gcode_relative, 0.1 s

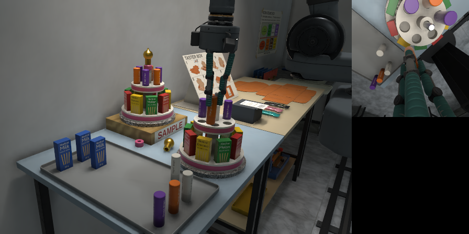R 440 50 231, 1 0 -100, -8 -100 0, 25. Base. Camera 113 723 447, 52 -78 -34, -82 -57 4

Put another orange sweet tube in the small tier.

G91 G1 X-6.4 Y-19.9 Z2.3 A-0.2 B0.2 C0.4 S20.8
